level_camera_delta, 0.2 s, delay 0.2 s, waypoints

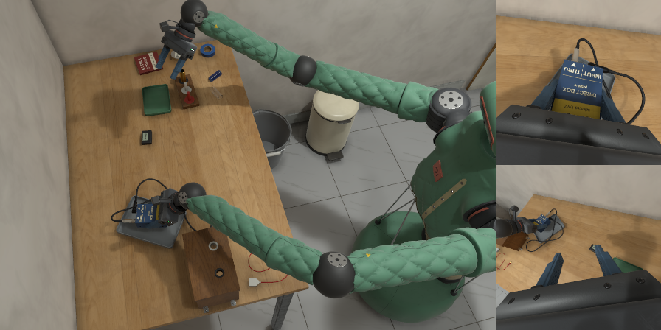R -262 1112 1044, -48 70 -53, -74 0 67, 60. L -315 1379 632, -74 68 -1, -1 0 100, 70. Camera 1457, 1 86 52, 100 -1 0

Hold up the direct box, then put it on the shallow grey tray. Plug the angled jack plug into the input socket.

R500500500501500500500 L501529504500500500490
